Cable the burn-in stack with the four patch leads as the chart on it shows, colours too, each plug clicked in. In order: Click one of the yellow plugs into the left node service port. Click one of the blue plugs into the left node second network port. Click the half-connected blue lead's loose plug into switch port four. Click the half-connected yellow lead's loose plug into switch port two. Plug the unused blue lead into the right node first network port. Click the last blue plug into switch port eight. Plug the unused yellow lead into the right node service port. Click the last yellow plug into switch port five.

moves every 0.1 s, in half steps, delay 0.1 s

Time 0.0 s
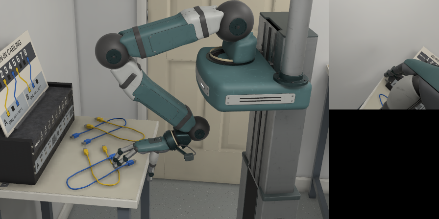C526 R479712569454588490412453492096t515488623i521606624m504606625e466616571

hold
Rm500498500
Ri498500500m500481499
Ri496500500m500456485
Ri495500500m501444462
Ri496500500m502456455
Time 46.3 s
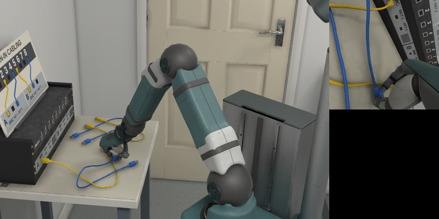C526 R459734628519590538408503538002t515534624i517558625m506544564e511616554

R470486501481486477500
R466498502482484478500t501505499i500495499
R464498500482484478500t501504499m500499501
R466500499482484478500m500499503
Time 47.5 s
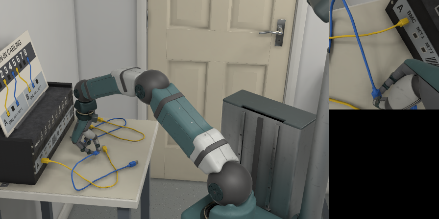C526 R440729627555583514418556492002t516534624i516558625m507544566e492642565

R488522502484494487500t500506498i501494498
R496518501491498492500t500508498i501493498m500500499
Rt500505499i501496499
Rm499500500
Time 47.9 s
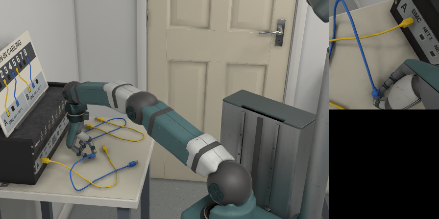C526 R437732627562578509424562481002t516534624i516558625m507544566e487659569

Rt500504499m500500501
Ri500495499
Rt500503499i500496499
Rt500501500i500499500
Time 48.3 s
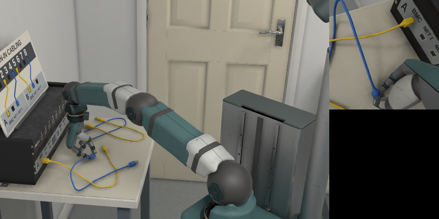C526 R437733627562578509425563481002t516534624i516558626m506544566e487659569

Rt500499500i500501500m500500499
Rt500497500i500503500
Rt500495500i500505500
hold
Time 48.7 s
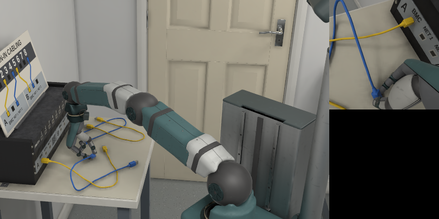C526 R437733627562578509425563481005t515533624i516560626m507544566e487659569

Ri500504500m500500502
Ri499502500m500498504
Rm500498505
Rm500498504
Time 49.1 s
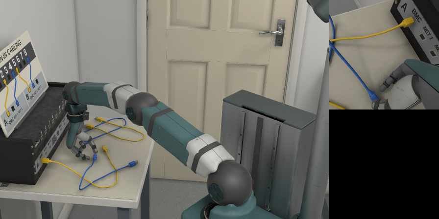C526 R437733627562578509425563481011t515529624i516564626m507544566e487659569

Rm500500502
Rm500500502
Rm500500502
Rm500500502
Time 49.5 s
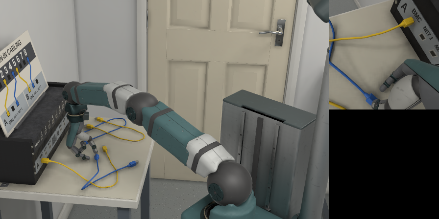C526 R437733627562578509425563481010t515528624i515565626m507542571e487659569

hold
Rm500501501
R500496500
R495482497504500505500m499501501
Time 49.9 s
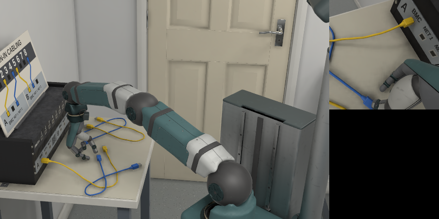C526 R437733627562578509425563481010t515528624i515565626m507542573e487659569

R491470495510502510500
R492476493517504517500m500501501
R499490493522504521500m500501501
R505496491523506522500
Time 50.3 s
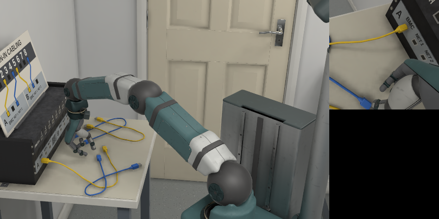C526 R435728627555582515419557488011t515528624i515565626m506543574e489648566

R505498491523506525500
R505498491523506525500
R505500491522506524500
R504500492522504524500
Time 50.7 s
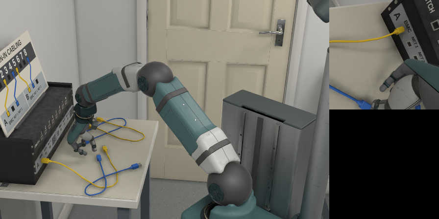C526 R436728625541587528409542500011t515528624i515565626m506544574e496631559

R504500492523504525500
R505500491523506525500
R505500491520506525500
R505500493520504525500
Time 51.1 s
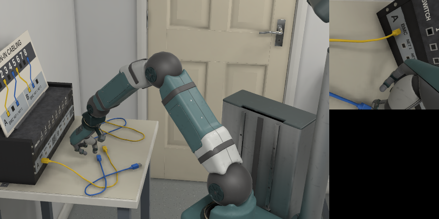C526 R437728624525588541403523509011t515528624i515565626m506544574e501622554

R505502493521504526500
R505504493519504523500
R503506495516502520500
R502506496
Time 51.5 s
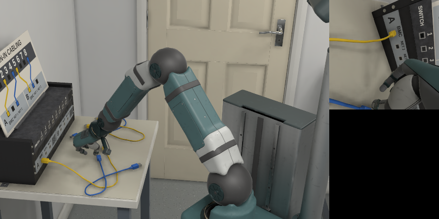C526 R437729623512585551401506514011t515528624i515565626m506544574e504618551

R500502497503500503500
R500500500
hold
R501502502503498500500
R513506503514494499500
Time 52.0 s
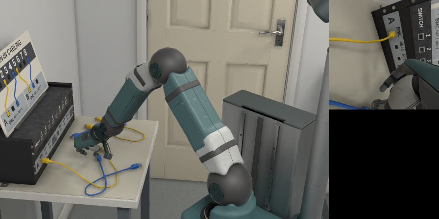C526 R437729623508583555401500515011t515528624i515565626m506544574e504618551

R527512504526488497500
R532514508532486498500
R530518509530488496500
R519524511520492497500
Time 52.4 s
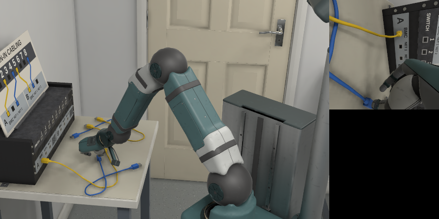C526 R441731624504573568400499507011t515528624i515565626m506544574e504619552

R509528511
R503520507
hold
hold
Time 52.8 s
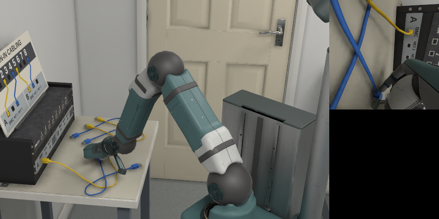C526 R444735626503566575400500504011t515528624i515565626m506544574e503622555

Rt500505500i501493500
hold
R500498500500500500500i501493499
Rt499500500
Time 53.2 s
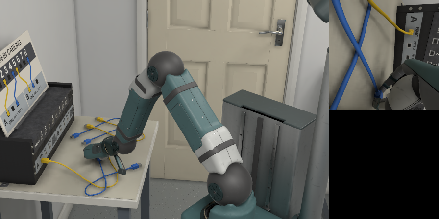C526 R444736626503566575400500504006t515532624i516561626m506544574e503622555

Rt500504499i500494498m500500499
Rt501508498i501492498m500500497
Rt501506499i501495499
Ri501495499m500500497
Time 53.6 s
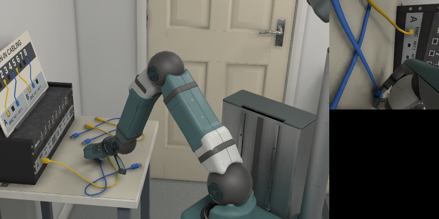C526 R444736626503566575400500504005t515532624i516559626m506544573e503622555

Rt500505499m500500497
Rm500500497
hold
Rm500500497
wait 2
R498464501500498497500t501507498i501493498
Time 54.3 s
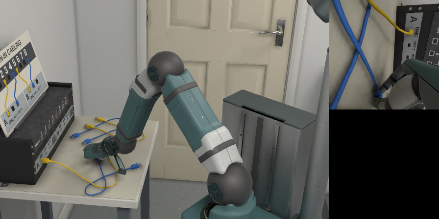C526 R444736626503566575400500504005t515532625i516559626m506544567e503622555

R495430504502496493500m500500498
R491418505506490485500t501509498i501491498
R486420508507484477500t500508498m500501498
R484422513507482474500
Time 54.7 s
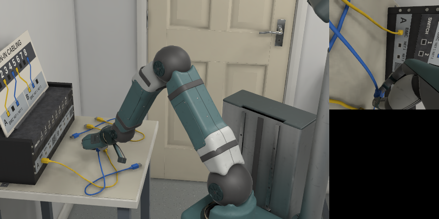C526 R443724627504565576400506500004t516533624i516559626m506544566e507616550

R486426511507480474500
R485428510507480474500i501491497m500500499
R486434511507480474500
R486454514510478477500t500509497i502489496m500500499
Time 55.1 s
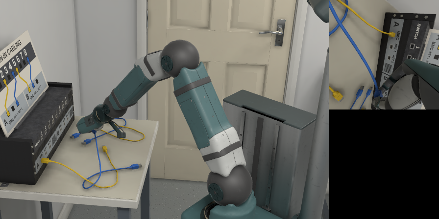C526 R440707630504559580404526486004t516533624i516559626m506545565e512611544

R484476515514478479500t500511497i502488496m500500499
R482494519515478480500t500512496i502487495
R484506521516478482500t500508498i501492497m500500499
R484510521517478483500
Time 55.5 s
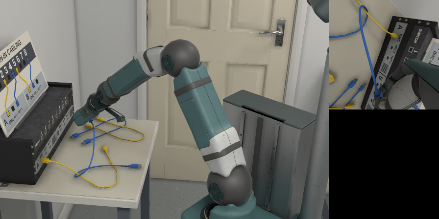C526 R436700633500551586414543474004t516533624i516558626m506545563e511611544

R484514521519478482500
R484512521518478481500t500507498
R484512518516478482500
R484512518517478483500
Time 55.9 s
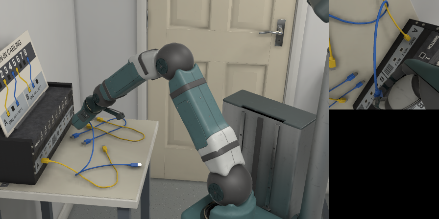C526 R432702638491540591426558467004t516533624i516559626m506545563e508614548

R485512520517478483500
R490508513511486488500
hold
hold
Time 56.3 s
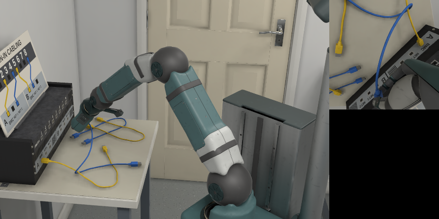C526 R428705642481531593438570465004t516533624i516559626m506545563e505618550

hold
hold
hold
hold
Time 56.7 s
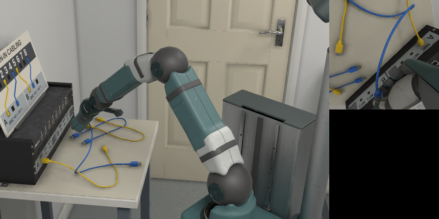C526 R428704642481531593438570465004t516533624i516559626m506545563e505618550

hold
R501504502509490492500t500509498i502490497m500500501
R503510500520480487500t500510497i502488496
R504512502523478484500m500500499
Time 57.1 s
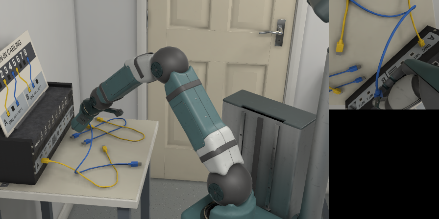C526 R428705642479528594441572465004t516533624i516559626m506545563e505618550

R503512503523478484500m500500499
R503512503523478484500
R503512503523478484500
R503512503526478484500
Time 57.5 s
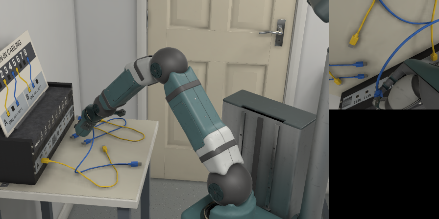C526 R428706642467516593454583469004t516533624i516559626m506545563e505619551

R503510503526480484500
R503510503525480483500
R503510503523480481500
R503512503523480481500
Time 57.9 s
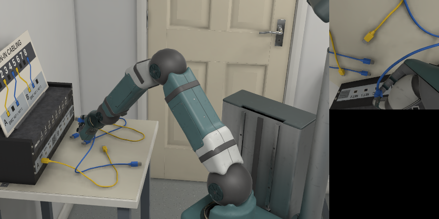C526 R428708643454504589469593480004t516533624i516559626m506545563e504620553

R503512503523482484500
R503506503515490490500
hold
R500500500
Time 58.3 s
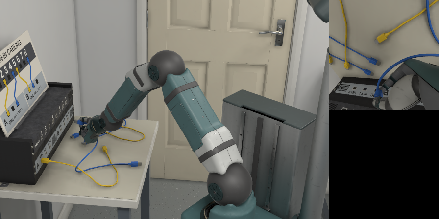C526 R428711643442496582483598493004t516533624i516559626m506545563e503622555

R500500500500500500500
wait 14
Rt499510497
hold
hold
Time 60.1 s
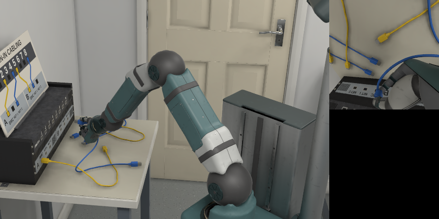C526 R428711643442495581483598494004t516533624i516559626m506545563e503622555

hold
hold
hold
hold
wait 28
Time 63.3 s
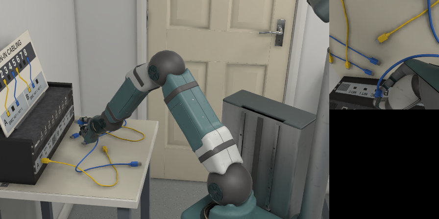C526 R428711643442495581483598494004t515533624i516559626m506545563e503622555

hold
hold
hold
hold
hold
hold
hold
hold
hold
hold
Rt501510497
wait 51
R496518483491498492500
